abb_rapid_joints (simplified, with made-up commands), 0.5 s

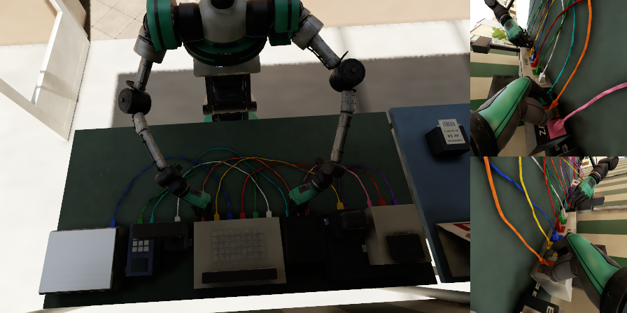R joints 47 32 -45 76 73 -44 -86, 641 -131 46, 64 -2 -76, 2 100 -1, 3, tips 18 34 124, 20 59 127, 7 45 63, -10 43 56, -22 41 51. L joints 74 46 -88 65 128 -37 -113, 647 225 48, 60 -2 -80, 3 100 0, 4, tips 20 -33 124, 16 -58 126, 7 -45 62, -10 -43 56, -22 -42 51. Torso joints 291. Base. Camera 829 -4 1099, -37 1 -93, 7 100 -2
T_ROB_R: MoveAbsJ [46.7,32.3,-45.3,75.8,72.9,-44.3,-85.7], v10, fine, tool0;
T_ROB_R: g_MoveTo 3.2;
T_ROB_R: Set_thumb [17.6,33.8,124.4];
T_ROB_R: Set_index [20.4,58.9,127.0];
T_ROB_R: Set_middle [6.7,45.1,63.1];
T_ROB_R: Set_ring [-10.2,42.8,56.2];
T_ROB_R: Set_little [-21.9,41.5,51.2];
T_ROB_L: MoveAbsJ [73.8,45.9,-87.7,64.6,127.8,-36.7,-113.4], v10, fine, tool0;
T_ROB_L: g_MoveTo 3.6;
T_ROB_L: Set_thumb [19.7,-32.9,124.0];
T_ROB_L: Set_index [15.7,-58.0,126.4];
T_ROB_L: Set_middle [6.8,-45.0,62.4];
T_ROB_L: Set_ring [-10.3,-43.0,55.8];
T_ROB_L: Set_little [-21.8,-41.7,51.0];
Set_torso [291.3];
Set_base [0.0,0.0,0.0];

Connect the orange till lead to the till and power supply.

T_ROB_R: MoveAbsJ [46.7,32.3,-45.3,75.7,72.9,-44.3,-85.6], v10, fine, tool0;
T_ROB_R: g_MoveTo 13.1;
T_ROB_R: Set_thumb [16.2,28.1,124.2];
T_ROB_R: Set_index [18.2,67.2,125.1];
T_ROB_R: Set_middle [6.7,45.1,69.1];
T_ROB_R: Set_ring [-10.2,40.8,62.2];
T_ROB_R: Set_little [-20.9,39.5,56.2];
T_ROB_L: MoveAbsJ [73.8,45.8,-87.6,64.4,127.9,-36.7,-113.5], v10, fine, tool0;
T_ROB_L: g_MoveTo 13.6;
T_ROB_L: Set_thumb [16.5,-27.1,124.0];
T_ROB_L: Set_index [14.8,-66.5,125.0];
T_ROB_L: Set_middle [6.8,-44.1,66.4];
T_ROB_L: Set_ring [-10.3,-42.0,59.8];
T_ROB_L: Set_little [-20.8,-38.7,54.0];
Set_base [0.1,0.0,0.0];
